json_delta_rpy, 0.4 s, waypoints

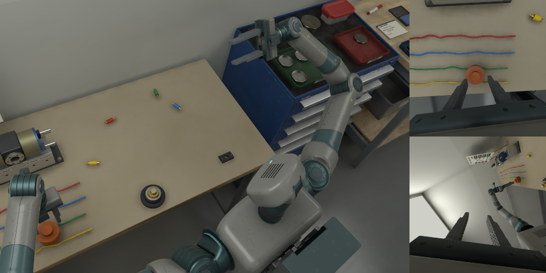R 482 -204 483, 1 100 7, -55 7 -83, 54. L 475 490 95, -1 -1 -100, -5 -100 1, 60. Camera -69 527 1316, 35 -45 -82, -62 -77 15

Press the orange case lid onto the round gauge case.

{"right": {"position": {"x": -0.1, "y": -0.4, "z": -0.1}, "rotation": {"roll": 0.1, "pitch": 0.0, "yaw": 0.0}}, "left": {"position": {"x": 2.1, "y": 8.8, "z": -12.8}, "rotation": {"roll": 0.8, "pitch": -0.4, "yaw": 1.0}}}
